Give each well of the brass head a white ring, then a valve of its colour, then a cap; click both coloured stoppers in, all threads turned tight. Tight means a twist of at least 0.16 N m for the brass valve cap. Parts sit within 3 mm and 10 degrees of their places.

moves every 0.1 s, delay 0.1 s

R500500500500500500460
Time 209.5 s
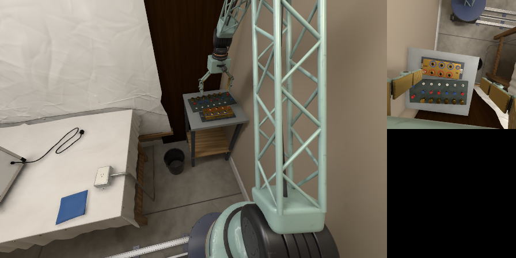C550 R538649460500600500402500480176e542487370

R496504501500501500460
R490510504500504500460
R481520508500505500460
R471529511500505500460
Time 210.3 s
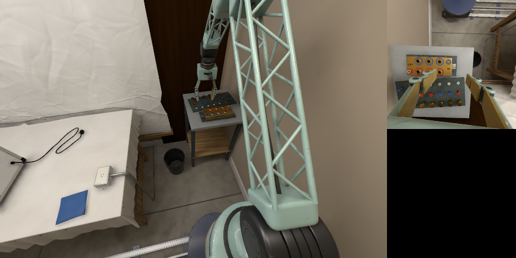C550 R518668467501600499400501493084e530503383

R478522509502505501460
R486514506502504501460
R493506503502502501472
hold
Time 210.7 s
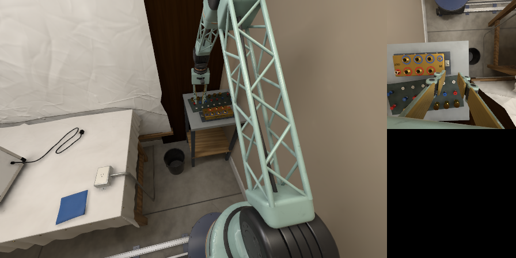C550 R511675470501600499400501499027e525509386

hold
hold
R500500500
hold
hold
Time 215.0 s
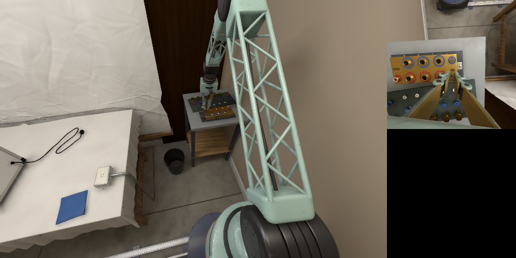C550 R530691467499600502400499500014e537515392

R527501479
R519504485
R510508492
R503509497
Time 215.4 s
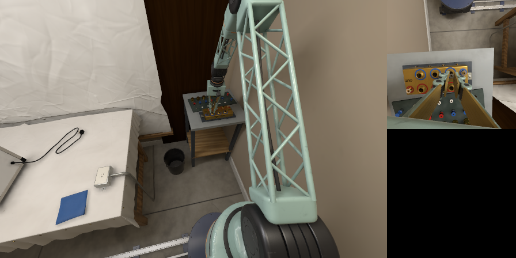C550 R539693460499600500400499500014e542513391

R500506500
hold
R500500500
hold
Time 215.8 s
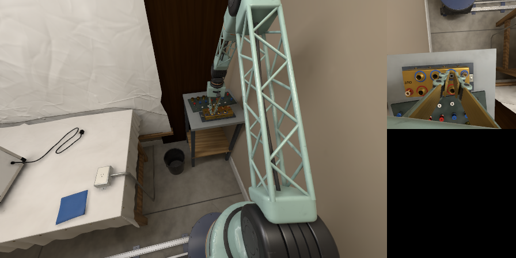C550 R539694460500600500400500500014e542514391

R500500500500500500512
hold
hold
hold
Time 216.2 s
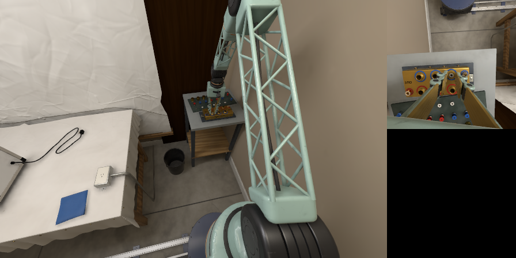C550 R539694460500600500400500500026e542514391

hold
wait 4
R499494501
R497489504
R490489516
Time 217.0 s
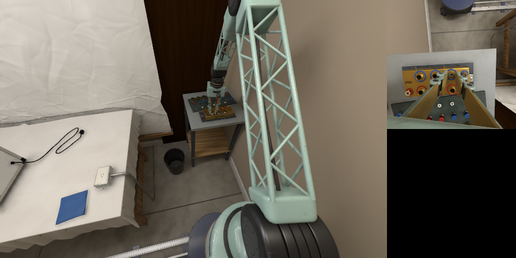C550 R539693460500600500400500500026e542512390

R482494530
R475498540
R472500543
R472505544
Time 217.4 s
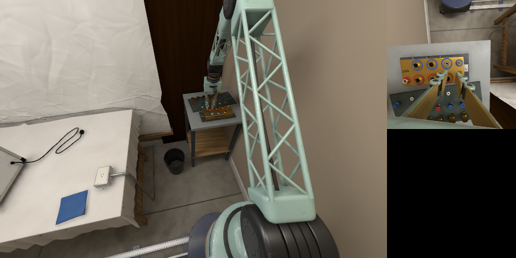C550 R530690474500600499400500500026e536521395

R474512542
R481520531
R488527519
R495523509
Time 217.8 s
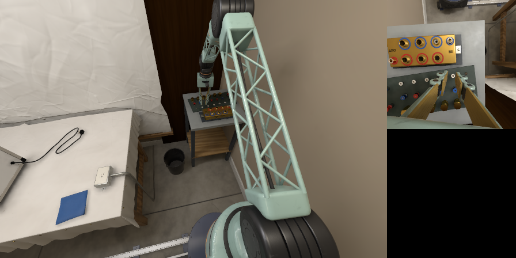C550 R521696489501600498400501500026e530536402

R499515503
R500507500
hold
hold
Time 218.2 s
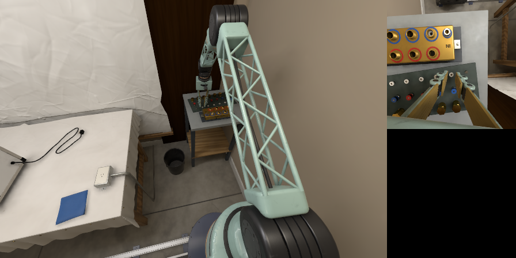C550 R520701490500600499400500500026e530538403

hold
R501506500
R501511499
R500512500
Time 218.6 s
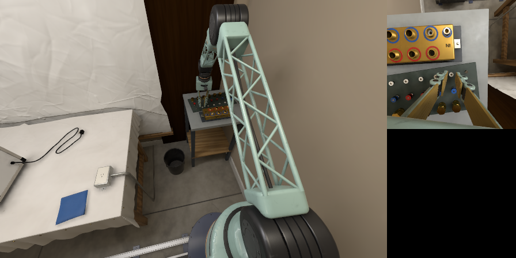C550 R520703490500600500400500500026e530540404

R500507500501500500485
R500503500
R500500500
hold
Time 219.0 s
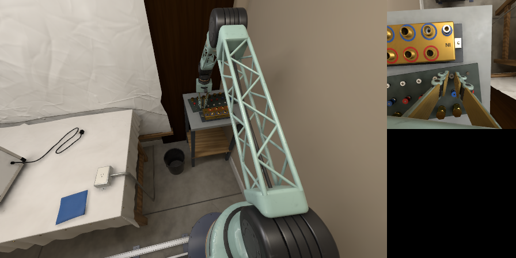C550 R520706490500600501400500500014e530541404

hold
R500500500500500500496
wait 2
R500491500
R501482498
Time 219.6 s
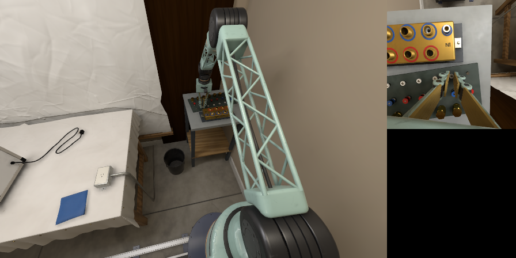C550 R520705490500600501400500500014e530540403

R508470491
R517466483499500500500
R526472474
R531485469
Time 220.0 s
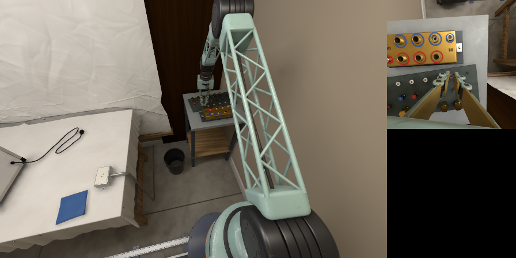C550 R525693485500600502400500500014e535525398

R529498471
R523503477
R513508487
R505511496
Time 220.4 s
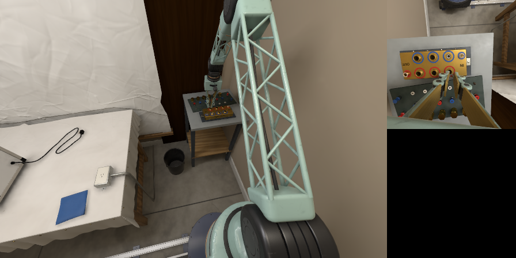C550 R536692474499600501400499500014e541519395

R500508500
hold
hold
hold
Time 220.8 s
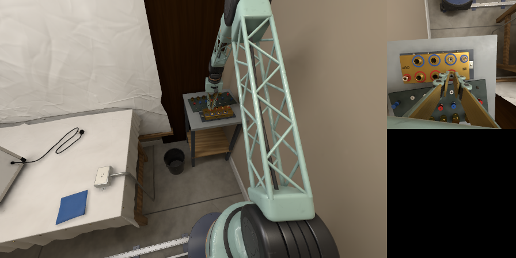C550 R536694474500600500400500500014e540521396

R500500500500500500512
hold
hold
hold
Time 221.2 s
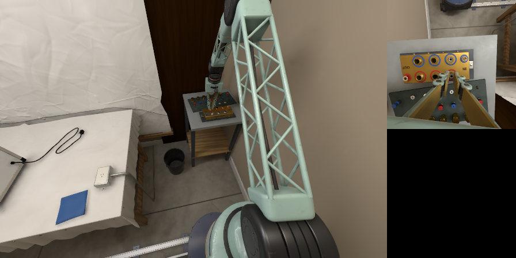C550 R536694474500600500400500500022e540521396

hold
hold
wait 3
R500495501
R500490504
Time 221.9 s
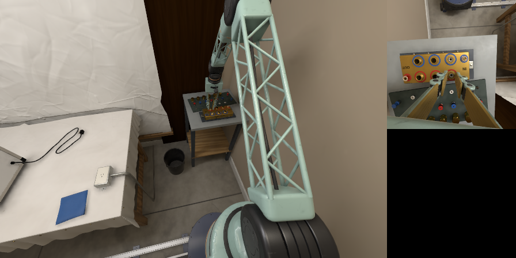C550 R536694473500600500400500500026e540521395

R498491516
R496497529
R494506539
R494511541
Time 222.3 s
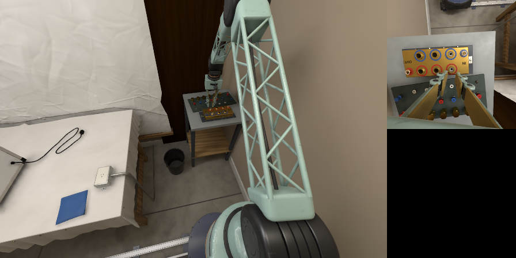C550 R535691482500600500400500500026e540527398

R495519532
R497523520
R499519509
R500513503
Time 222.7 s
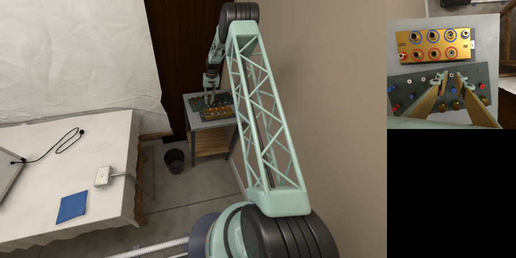C550 R534699494500600498400500500026e539540404

R500506500
hold
R500500500
hold
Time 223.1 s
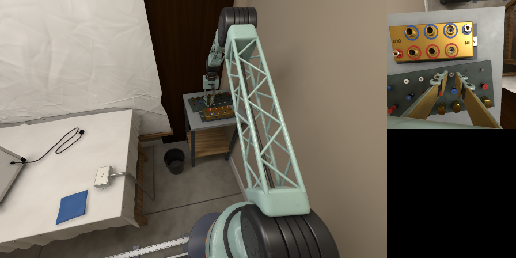C550 R534701494500600500400500500026e539540405

R500501500
R500506500
R500511500
R500511501
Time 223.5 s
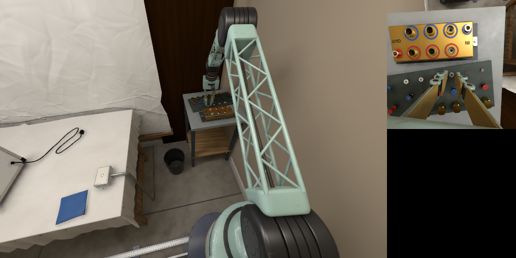C550 R534703494500600500400500500026e539542405

R500507500500500500485
R500503500
R500502500
hold
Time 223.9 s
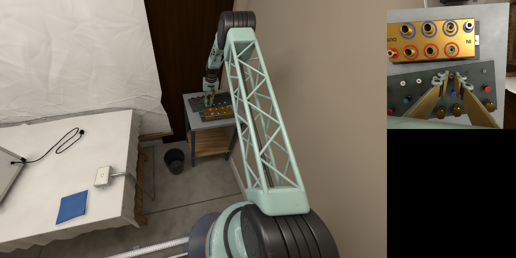C550 R534705494500600500400500500014e539543406

hold
R500501500500500500496
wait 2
R500492499
R501482497
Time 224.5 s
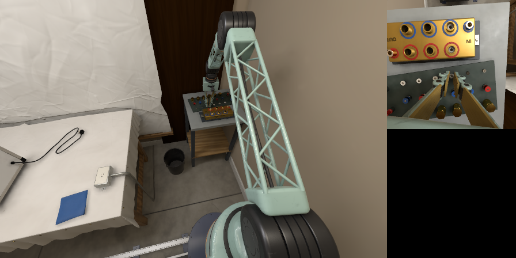C550 R534705494500600500400500500014e539542405

R507469488
R514466478500500500500
R522474465
R527486457
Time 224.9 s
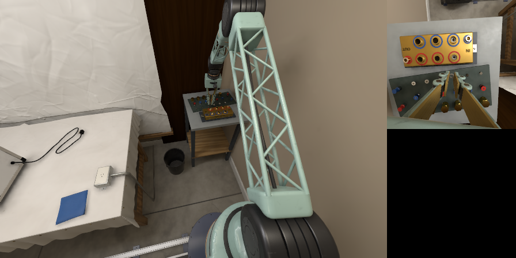C550 R539692485500600502400500500014e542526399

R528495454
R527497455
R523501463
R518505472
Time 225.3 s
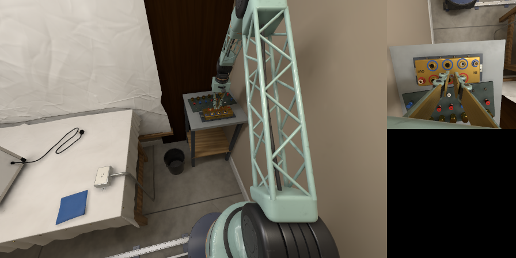C550 R550691467499600503400499500014e550514392

R510509485
R503510495
R499507501
R499503501
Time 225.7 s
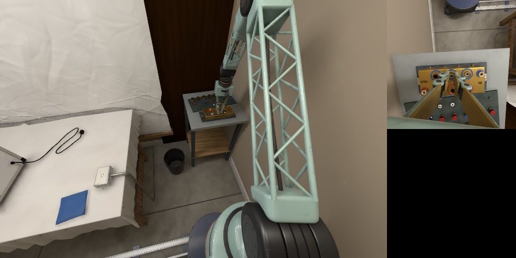C550 R553694462500600500400500500014e551515392

hold
hold
R500500500
R500500500500500500512
hold
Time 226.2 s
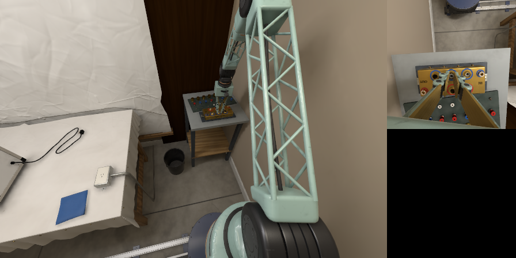C550 R553694463500600500400500500014e551515392

R500500500
hold
hold
hold
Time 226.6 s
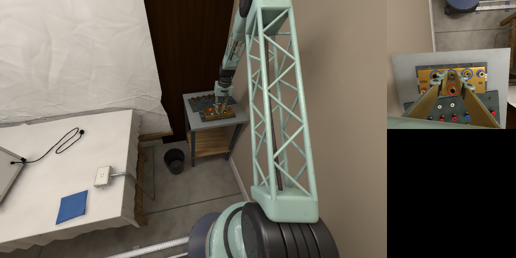C550 R553694463500600500400500500026e551515392

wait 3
R500494501
R499489505
R497488519
R494493535
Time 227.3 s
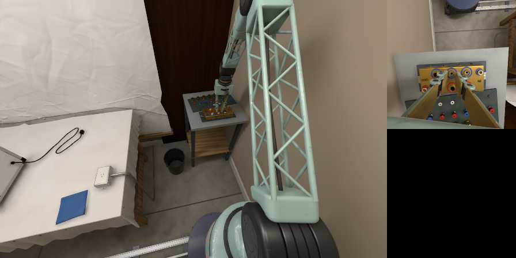C550 R552691466500600501400500500026e551514392

R492498547
R491501551
R491505552
R492511549
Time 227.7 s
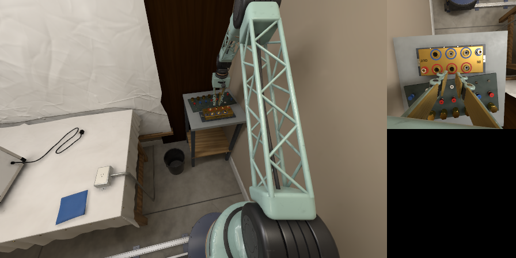C550 R549690487500600498400500500026e548528399

R494520537
R496527523
R499523510
R500515503
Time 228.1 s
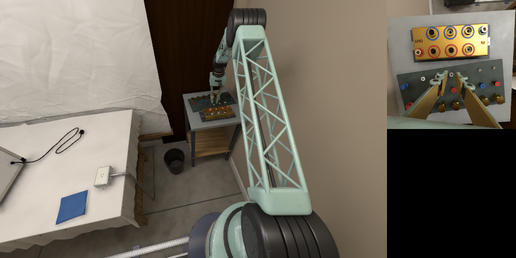C550 R547699498500600498400500500026e547543406

R500507500
hold
hold
hold
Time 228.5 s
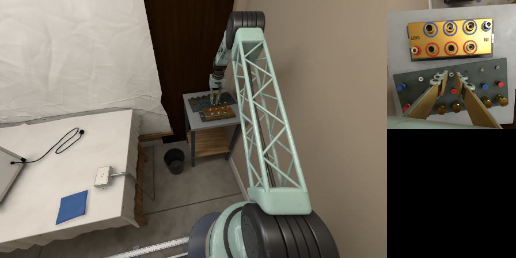C550 R547701498500600500400500500026e547543406

R500506500
R500512500
R500512500
R500507500500500500485
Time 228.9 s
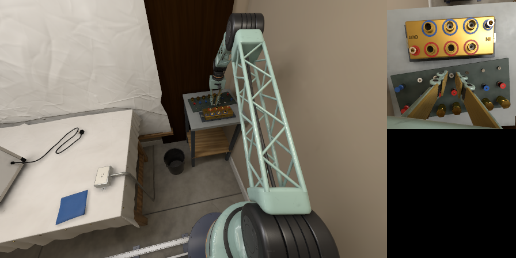C550 R547705498500600500400500500026e547546407

R500502500
hold
hold
hold
R500500500500500500496
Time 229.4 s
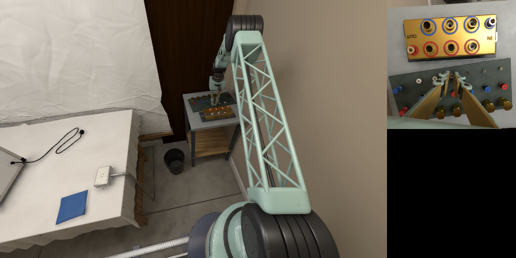C550 R547706498500600500400500500014e547546407

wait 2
R500492500
R501483498
R502473487
R504470475
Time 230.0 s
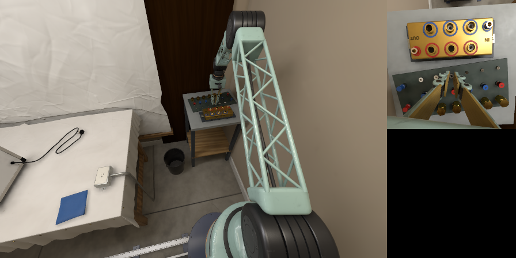C550 R547699496500600501400500500014e547539404

R505474463
R506483458
R506495463
R505500472
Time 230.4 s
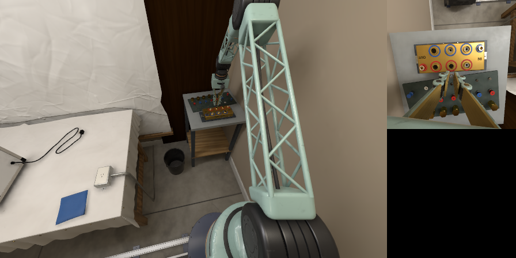C550 R549691480500600503400500500014e549522396

R503507486
R501510495
R500508500
hold
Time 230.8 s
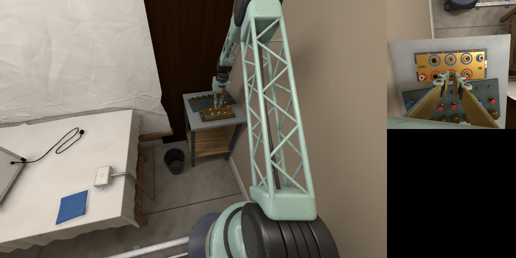C550 R550694476500600500400500500014e549523396

hold
hold
R500500500500500500512
hold
